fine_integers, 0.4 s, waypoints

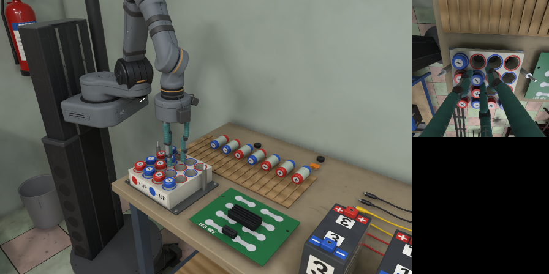R 426 -151 70, -2 -1 -100, 90 43 -3, 38. Base. Camera 816 -867 563, -33 82 -46, 93 37 0
42614,-15128,6995,-16745,-26394,332,3752,0,0,0

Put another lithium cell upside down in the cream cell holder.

42849,-15061,7081,-16383,-26730,160,5252,3,6,1
